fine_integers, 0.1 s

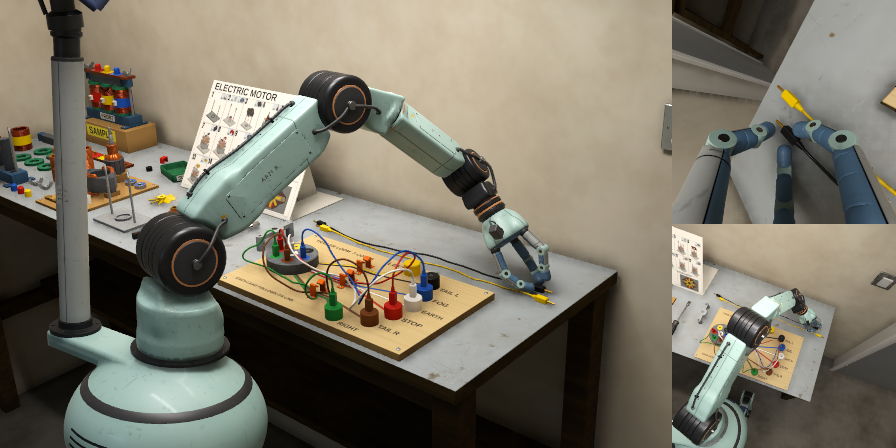R 505 -404 25, -9 -68 -73, 10 72 -68, 24, tips 0 -20 147, 17 10 147, -17 10 146. Base. Camera -943 -977 782, 75 54 -38, 57 -82 -5
50482,-40417,2495,-2040,-28712,11328,2392,0,-2002,14671,1735,1017,14696,-1693,1016,14650,0,0,0

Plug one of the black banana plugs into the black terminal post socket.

50483,-40417,2095,-2039,-28713,11329,2393,0,-1993,14670,1791,963,14709,-1681,1015,14653,1,-2,-1
